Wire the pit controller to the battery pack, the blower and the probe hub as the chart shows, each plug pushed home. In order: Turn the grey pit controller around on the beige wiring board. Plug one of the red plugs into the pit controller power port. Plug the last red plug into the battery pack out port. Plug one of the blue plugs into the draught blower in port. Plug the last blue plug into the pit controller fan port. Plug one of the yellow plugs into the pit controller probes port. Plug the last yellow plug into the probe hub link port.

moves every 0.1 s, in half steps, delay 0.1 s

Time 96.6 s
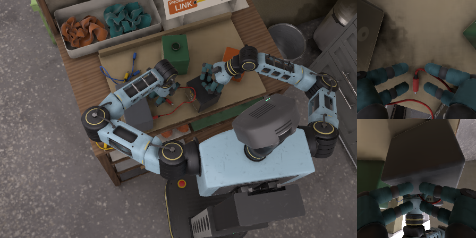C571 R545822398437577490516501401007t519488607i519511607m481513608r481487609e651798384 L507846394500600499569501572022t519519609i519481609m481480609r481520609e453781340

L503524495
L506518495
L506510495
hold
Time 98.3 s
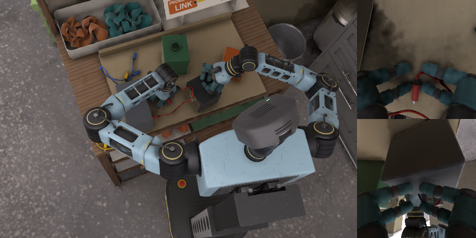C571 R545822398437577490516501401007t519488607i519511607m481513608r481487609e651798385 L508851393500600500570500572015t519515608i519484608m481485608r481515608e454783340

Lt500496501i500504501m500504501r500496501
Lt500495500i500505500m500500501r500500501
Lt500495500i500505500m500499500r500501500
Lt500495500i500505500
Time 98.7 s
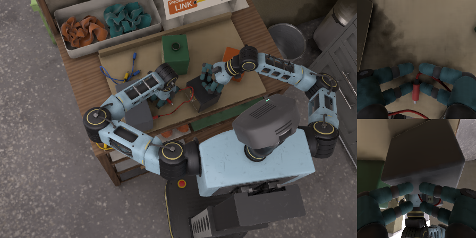C571 R545822398437577490516501401007t519488607i519511607m481513608r481487609e651798384 L508851393500600500570500572003t519509609i519490609m481487609r481513609e454783340

Lt500495500i500505500
Lt500496501i500504501
Lt500495501i500505501
Lt500495500i500505500
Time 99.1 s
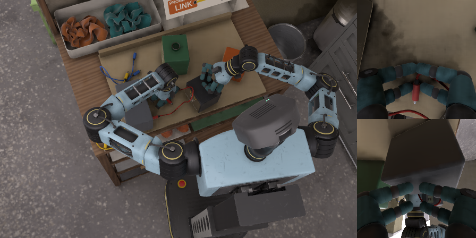C571 R545822398437577490516501401007t519488607i519511607m481513608r481487609e651798385 L508851393500600500570500572000t519505609i519493609m481486609r481514609e454783340

hold
Li500506499
hold
Lt500498498i500503498m500501500r500499500
Lt500496497i500505496m500504498r500496498
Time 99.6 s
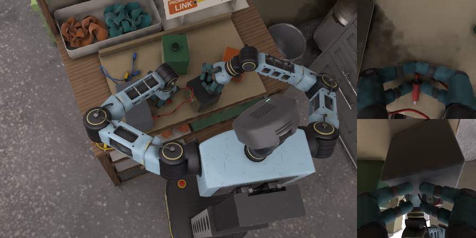C571 R545822398437577490516501401007t519488607i519511607m481513608r481487609e651798384 L508850393500600500570500572000t519504611i519493611m481486609r481514609e454783340

Lt500495495i500507494m500506496r500494496
hold
hold
Lt500495497m500504498
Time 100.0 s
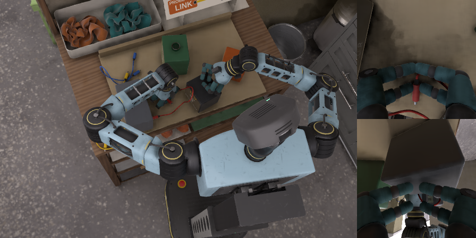C571 R545822398437577490516501401007t519488607i519511607m481513608r481487609e651798385 L508851393500600500570500572000t519504609i519493609m481488608r481512608e454783340

Lr500496498
hold
hold
L498492499
L498480499
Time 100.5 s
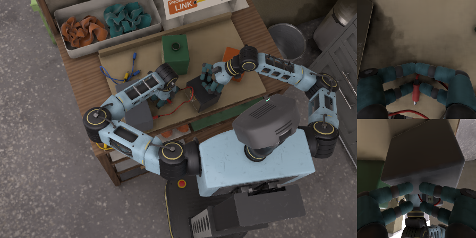C571 R545822398437577490516501401007t519488607i519511607m481513608r481487609e651798384 L508851393500600500570500572000t519504609i519493609m481488608r481512608e454783340

L498462499
L501450498
L501460498
L501478498
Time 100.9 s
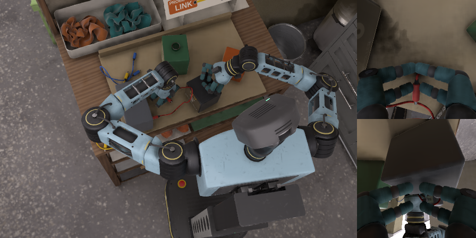C571 R545822398437577490516501401007t519488607i519511607m481513608r481487609e651798384 L507846393500600500569500572000t519504609i519493609m481488608r481512608e453782340

hold
L501498498
hold
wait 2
L507496490501482503500t500493495i500510493m500507495r500493495
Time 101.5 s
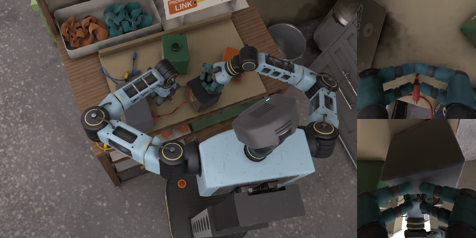C571 R545822398437577490516501401007t519488607i519511607m481513608r481487609e651798384 L508843393500600500569500572000t519504609i519493609m481488608r481512608e453781340

L515490479501462506500t500491493i500514489m500510492r500489492
L523486467502438511500m500511492e505496511
L528482459501426513500m500510493
L531482455501418513500
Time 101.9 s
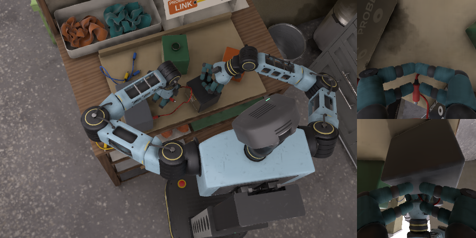C571 R545822398437577490516501401007t519488607i519511607m481513608r481487609e651798384 L509842390497600500555502583000t519503609i519493609m481489607r481511608e453781340

L532480454501414513500
L532482454501414513500
L531482458503414514500
L533490467500414514500
